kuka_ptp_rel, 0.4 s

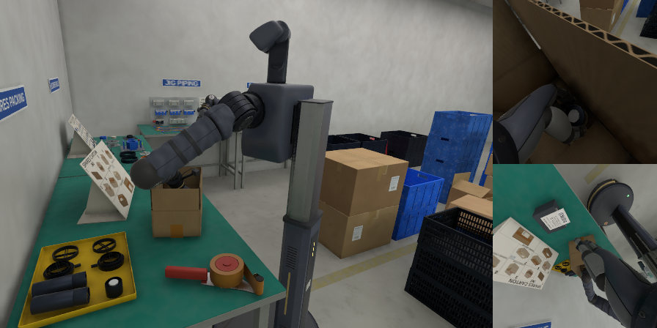R joints 54 21 -18 70 84 -104 145, 621 -112 359, 20 97 -10, -41 -1 -91, 30, tips 56 104 74, 27 144 97, 4 153 102, -18 145 98, -40 121 88. L joints 37 51 -75 106 74 -58 -12, 330 154 41, -41 13 -91, -36 89 28, 39, tips 15 -19 124, 21 -71 125, 4 -73 125, -13 -66 122, -28 -68 109. Torso joints 815. Base. Camera -443 957 625, 51 -81 -30, -84 -55 5

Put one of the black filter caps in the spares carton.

R: PTP_REL {A1 0.03, A2 -0.02, A3 -0.01, A4 -0.05, A5 -0.01, A6 0.00, A7 -0.01}
R: GRIP(29.0)
L: PTP_REL {A1 -0.17, A2 -0.13, A3 -0.08, A4 -0.41, A5 -0.02, A6 0.24, A7 -0.30}
L: GRIP(23.8)
L: SET_thumb({thumb_x -0.2, thumb_y 2.5, thumb_z 1.0})
L: SET_index({index_x -0.6, index_y -1.0, index_z 1.1})
